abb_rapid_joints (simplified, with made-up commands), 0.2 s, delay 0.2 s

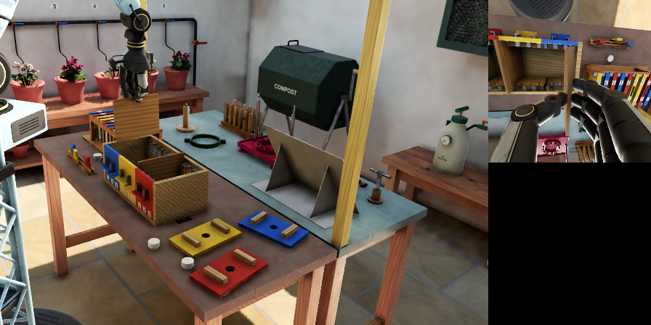R joints 19 22 -6 121 16 34 -91, 581 -201 345, 11 7 -99, 60 79 12, 2, tips 0 -15 175, 30 11 178, 0 11 178, -30 11 178. Torso joints 617. Base. Camera -967 -970 832, 90 20 -40, 25 -97 7
MoveAbsJ [19.0,22.0,-6.2,121.2,15.8,33.8,-90.5], v10, fine, tool0;
g_MoveTo 2.1;
Set_thumb [0.0,-14.8,175.1];
Set_index [30.3,10.5,177.6];
Set_middle [0.0,10.6,177.8];
Set_ring [-30.3,10.9,177.7];
Set_torso [617.3];
Set_base [0.0,0.0,0.0];

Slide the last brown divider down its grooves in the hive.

MoveAbsJ [26.6,20.4,-6.1,125.3,17.0,32.0,-99.4], v200, fine, tool0;
g_MoveTo 0.6;
Set_thumb [0.0,0.6,168.2];
Set_index [30.3,3.3,174.5];
Set_middle [0.0,3.0,174.5];
Set_ring [-30.3,2.9,174.6];
